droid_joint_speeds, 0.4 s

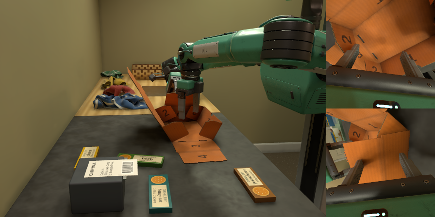R joints 69 54 -73 113 107 -48 46, 551 -103 90, 11 80 -60, 5 -60 -80, 79. L joints 103 26 -101 105 99 -82 31, 541 57 93, 1 0 -100, -72 -69 -1, 90. Torso joints 515. Base. Camera 824 958 382, -20 -94 -28, -98 20 0

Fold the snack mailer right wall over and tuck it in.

[0.00, 0.00, 0.00, 0.00, 0.00, 0.00, 0.00, 0.28, 0.02, 0.11, 0.06, 0.05, 0.03, -0.06, -0.75, 0.13, -0.002, 0.000, 0.000, 0.000]
